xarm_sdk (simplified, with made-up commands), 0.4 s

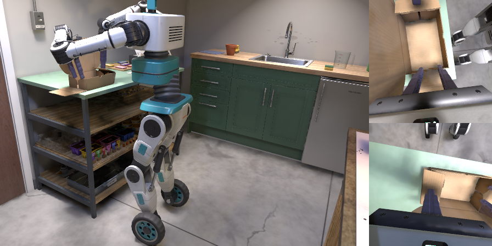R 477 -118 955, 11 -2 -99, 11 99 -1, 0. L 491 93 928, -9 -26 -96, -99 12 6, 49. Base. Camera -658 1364 1307, 33 -87 -37, -93 -37 5
right.set_servo_cartesian([476.6, -117.8, 955.3, -179.3, 6.2, 173.5])
right.set_gripper_position(0)
left.set_servo_cartesian([490.7, 92.9, 928.4, 176.2, -15.4, -96.0])
left.set_gripper_position(327)
base.move(0.0, 0.0, 0.0)

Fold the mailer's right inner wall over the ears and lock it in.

right.set_servo_cartesian([477.7, -125.3, 945.1, -173.9, 6.2, 173.7])
right.set_gripper_position(395)
left.set_servo_cartesian([492.2, 93.7, 917.7, 175.8, -15.0, -95.7])
left.set_gripper_position(333)
base.move(0.0, -0.1, 0.0)
